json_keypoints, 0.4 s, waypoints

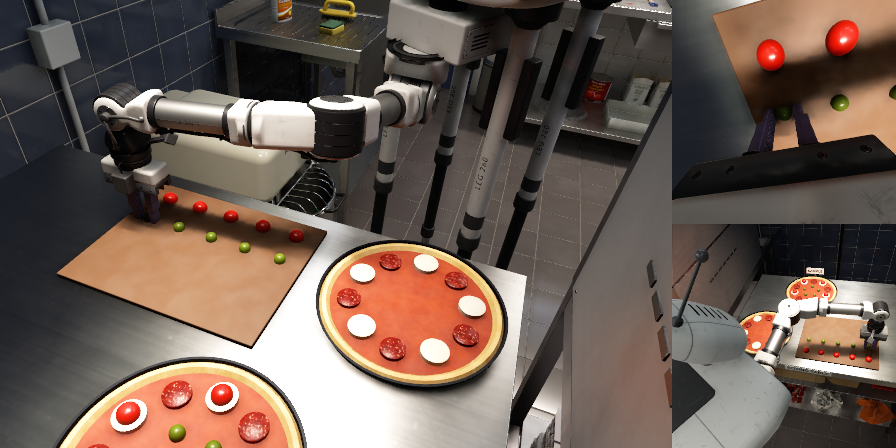R 806 -149 24, 1 0 -100, -49 87 -1, 26. Base. Camera 1020 640 614, -52 -58 -63, -76 64 4
{"arm": {"points": [804.7, -149.1, 143.5, 817.0, -169.5, 23.6, 794.2, -129.1, 23.4]}, "base": [0.0, 0.0, 0.000]}

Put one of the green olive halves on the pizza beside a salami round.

{"arm": {"points": [804.6, -149.2, 143.4, 815.9, -167.5, 23.5, 795.3, -131.1, 23.3]}, "base": [0.4, -0.2, 0.000]}
